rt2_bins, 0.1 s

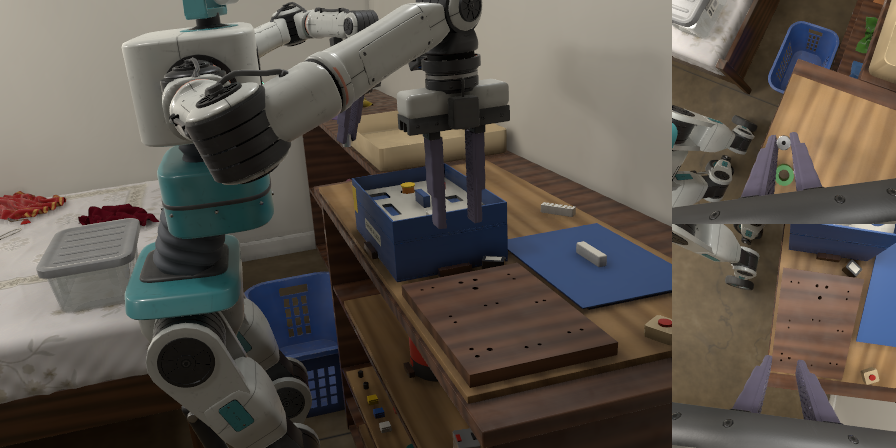R 370 -423 214, 0 0 -100, 100 7 0, 37. L 329 273 179, -17 26 -95, 82 57 0, 19. Base. Camera 132 -1187 510, 10 93 -35, 99 -14 -10

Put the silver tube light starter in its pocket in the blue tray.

0 128 128 128 128 128 128 181 130 106 128 128 129 148 255 128 128 128
